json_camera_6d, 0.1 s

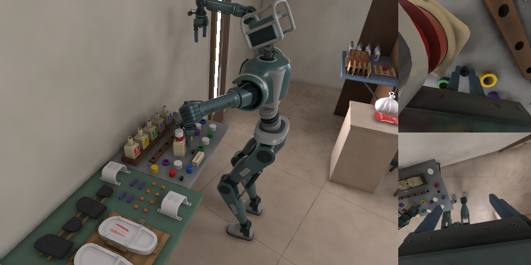R 9 -599 1738, -1 81 58, 42 -52 74, 110. L -60 59 1565, 0 81 58, -23 -57 79, 20. Base. Camera 985, 1 -81 -58
{"right": {"position": [0.009, -0.599, 1.738], "rotation": [-0.907, -0.251, 0.338, 0.421, -0.524, 0.740], "gripper": 0.110}, "left": {"position": [-0.060, 0.059, 1.565], "rotation": [-0.972, 0.134, -0.193, -0.235, -0.566, 0.791], "gripper": 0.020}, "base": [0.000, 0.000, 0.000]}

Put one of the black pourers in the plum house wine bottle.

{"right": {"position": [0.009, -0.599, 1.738], "rotation": [-0.907, -0.251, 0.338, 0.421, -0.524, 0.741], "gripper": 0.110}, "left": {"position": [-0.060, 0.051, 1.560], "rotation": [-0.972, 0.133, -0.193, -0.234, -0.566, 0.790], "gripper": 0.000}, "base": [0.000, 0.000, 0.000]}
